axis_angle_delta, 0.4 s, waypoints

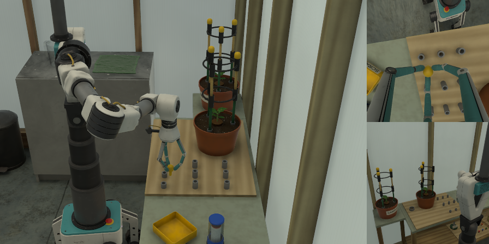R 379 -297 901, 0 0 -100, 72 70 0, 22, tips 0 -16 199, 14 9 199, -17 10 199. Base. Camera 254 -1845 2074, 10 85 -52, 99 -11 0

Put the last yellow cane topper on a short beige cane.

position: 5.3 4.4 14.6; rotation: -0.02 0.05 1.00 8.6; gripper: 0.7; thumb: 0.0 0.7 -0.2; index: -0.9 -0.6 -0.3; middle: 0.9 -0.5 -0.3
base: 0.0 0.0 0.0
